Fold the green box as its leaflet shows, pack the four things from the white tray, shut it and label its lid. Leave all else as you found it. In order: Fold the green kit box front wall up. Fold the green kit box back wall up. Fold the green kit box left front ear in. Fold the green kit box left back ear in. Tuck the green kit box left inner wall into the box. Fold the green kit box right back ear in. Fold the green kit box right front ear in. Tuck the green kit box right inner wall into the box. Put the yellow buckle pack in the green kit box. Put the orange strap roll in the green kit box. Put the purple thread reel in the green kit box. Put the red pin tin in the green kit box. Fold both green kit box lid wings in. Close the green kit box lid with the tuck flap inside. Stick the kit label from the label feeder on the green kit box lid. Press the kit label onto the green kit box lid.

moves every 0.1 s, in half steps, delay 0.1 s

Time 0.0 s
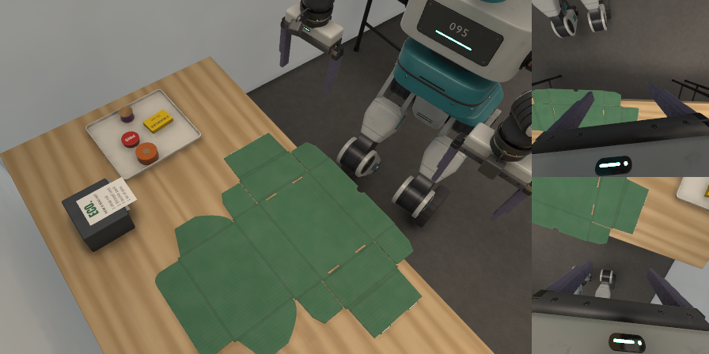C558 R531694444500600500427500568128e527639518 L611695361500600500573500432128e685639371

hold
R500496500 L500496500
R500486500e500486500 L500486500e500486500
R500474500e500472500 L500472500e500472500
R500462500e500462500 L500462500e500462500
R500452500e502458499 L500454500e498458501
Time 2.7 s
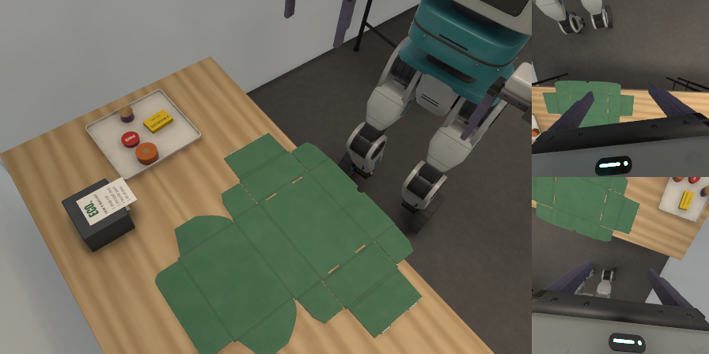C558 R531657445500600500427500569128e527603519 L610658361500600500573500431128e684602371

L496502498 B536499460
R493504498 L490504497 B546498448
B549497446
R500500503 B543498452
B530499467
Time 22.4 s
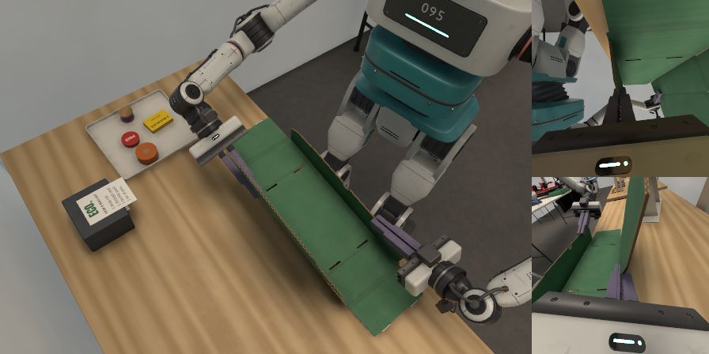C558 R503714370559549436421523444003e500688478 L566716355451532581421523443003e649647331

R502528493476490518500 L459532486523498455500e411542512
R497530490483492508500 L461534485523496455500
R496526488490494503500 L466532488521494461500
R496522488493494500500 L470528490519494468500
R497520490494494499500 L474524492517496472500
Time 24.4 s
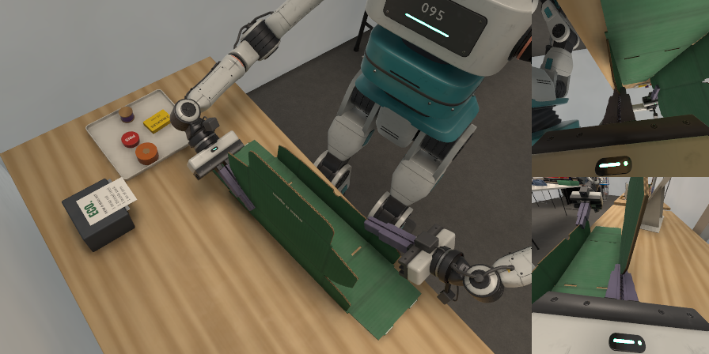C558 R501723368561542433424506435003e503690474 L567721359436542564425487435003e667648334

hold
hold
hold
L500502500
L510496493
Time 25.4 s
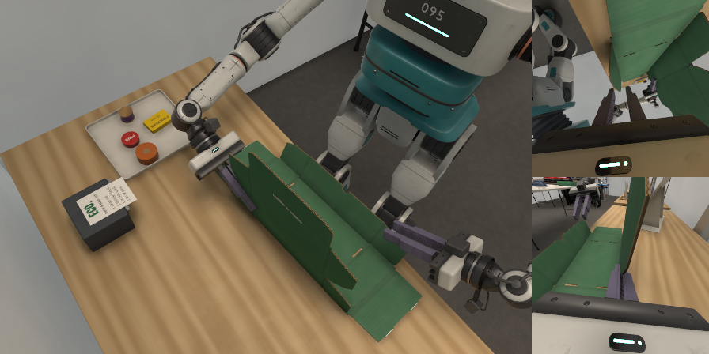C558 R501723367561542433424507435003e504690474 L579714349435542563426481436026e678645337

L547472459500502503500
L528484474
L512492489
L502498496500500500500
L500500500
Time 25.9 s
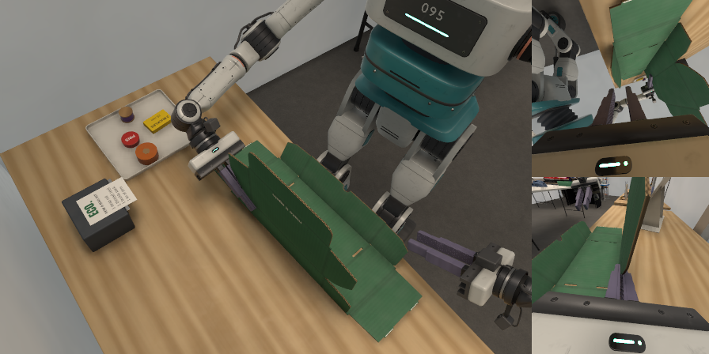C558 R501723368561542433424507435003e504690474 L586710342434541563426480436026e681643339

hold
hold
R500504500 L512528509489498486474
R500506500 L522554519481496472500
L521564524477494467500
L511564524476494465500e506480501
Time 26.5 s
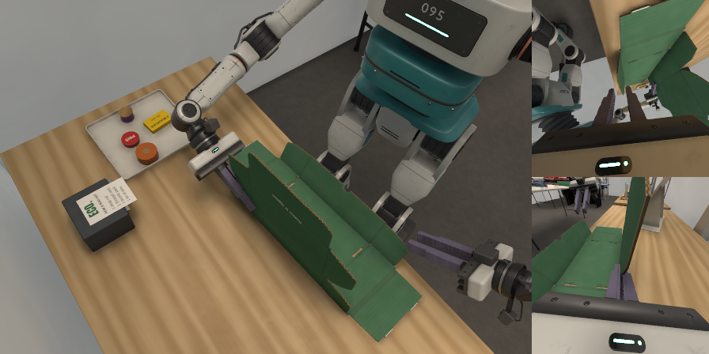C558 R501723368561542433424507435003e504690474 L589719346441558556424485436026e685641340

L494558525476494465500
L479546521476496468500
L471518495479496476500e462486483
L467488467482496483500e465486484
L465478464484498485500
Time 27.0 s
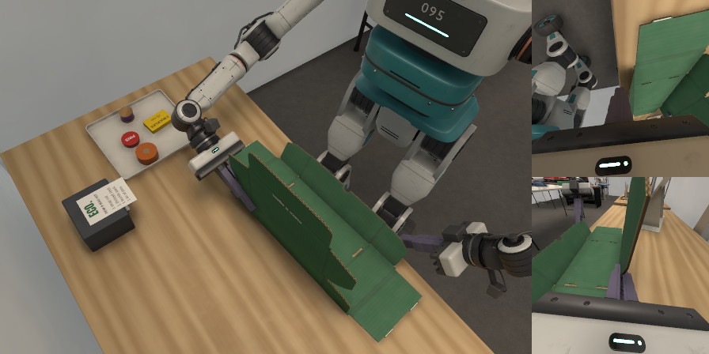C558 R501723367561542433424507435003e504690474 L584728348455580541424491435000e677637336

L455476471484498485500
L451478485485498486500
L446480496485498486500
L446484511485498486500
L447488523486498488500
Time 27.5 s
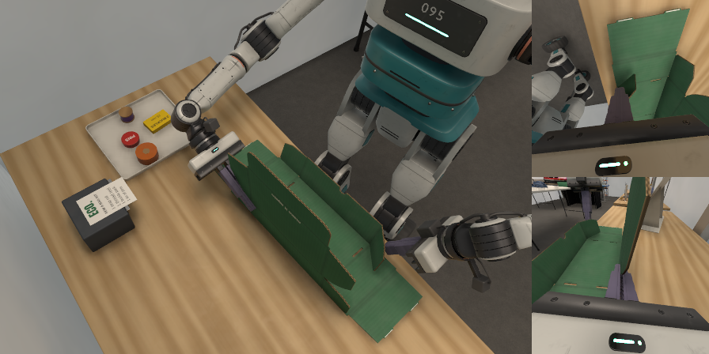C558 R501723367561541433424507435003e504690474 L572722343467590527424492435000e660629332

L456494531490498493500
L464498535494498495500
L475504544
L480508550
L493514553e486510498
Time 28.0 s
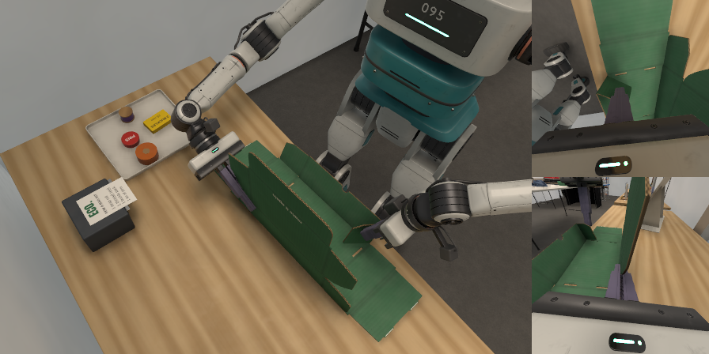C558 R501723368562542433424507435003e504690474 L562721353472594520424492435000e647624332

L503516550e493516498
L505512534
hold
hold
hold
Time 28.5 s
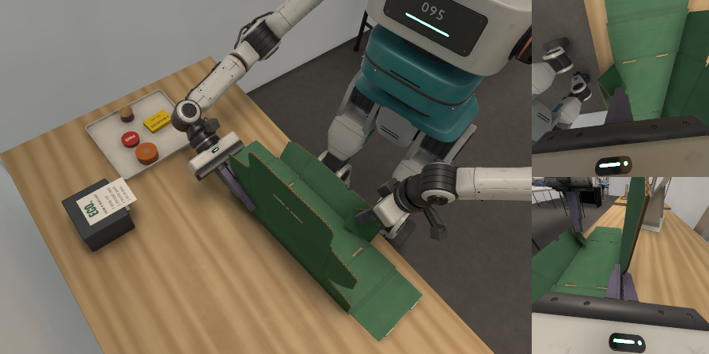C558 R501723368562542433424507435003e504690473 L562724361472594521424491435000e646626331

L487498457502502503500
L476496413505502506500
L480496395509500508500
L487494394509500508500
L492490393506502508500
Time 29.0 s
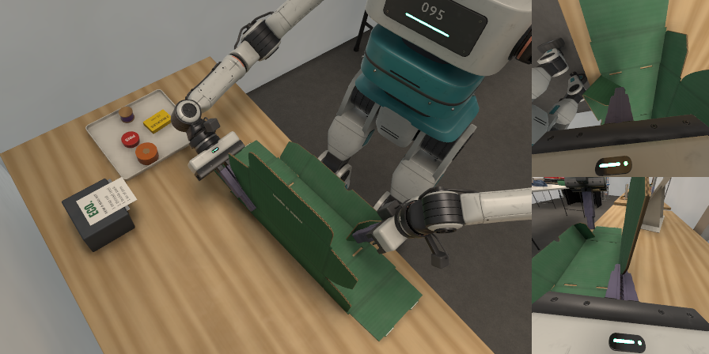C558 R501723368561542433424507435003e504690474 L558723344468591525424491435000e649632331

L490488394506502508500
L486488395506500508500
L479488396506500508500
L469492410505500506500
L460498425503500508500
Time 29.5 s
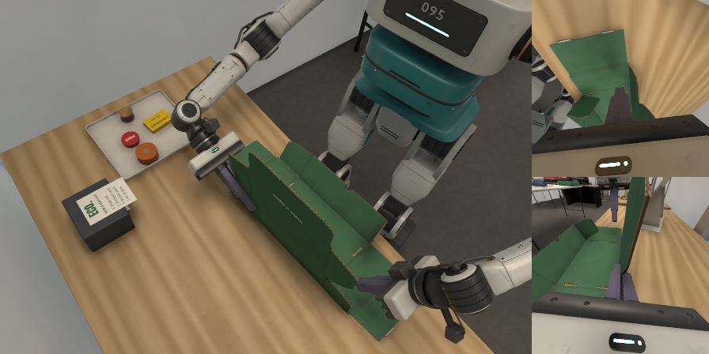C558 R501723368561542433424507435003e504690474 L554719316462587532424491435000e640640331

L452508451503500508500
L444530495505500506500
L454542525500500507500
L489528526491500512500
L526506518484498512500
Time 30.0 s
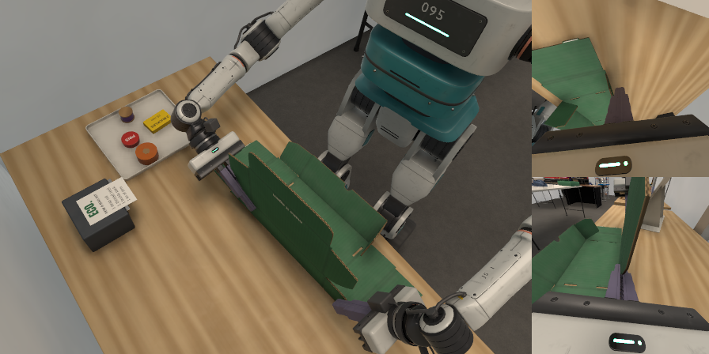C558 R501723368562542433424507435003e504690473 L542725312456583536424487436000e630648333

L538496524481496515500
L537496535478498514500
L531496547480498510500
L520496555486498505500e550466500
L503498560490498503500
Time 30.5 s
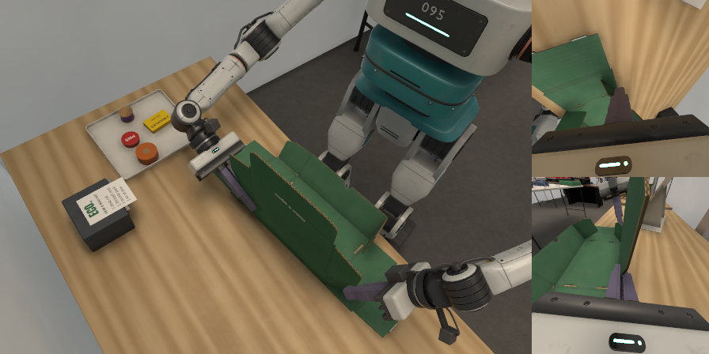C558 R502723368562542434425507434003e504690473 L551724321446582519429467438000e654640331

L490498563490498503500
L480500556490498500500
L472500546490498500500
L462500536488498501500
L455502529488498501500e457494500
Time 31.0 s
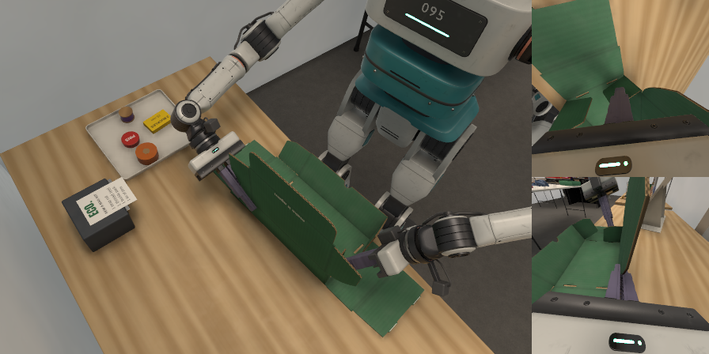C558 R502723368562542434425507434003e503690473 L547724335444582508431459441000e649631331

L445502517490498503500
L441504502491496502500
L458502497494496502500
L482500499
L496500498498500501500
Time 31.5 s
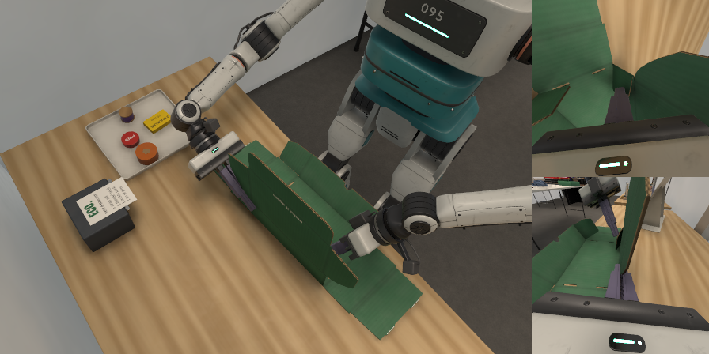C558 R501723368562542433425507435003e503690474 L534725338443582500433453442000e638633331

hold
hold
L542488506508502497500
L584478509518502494500
L599470485521502494500
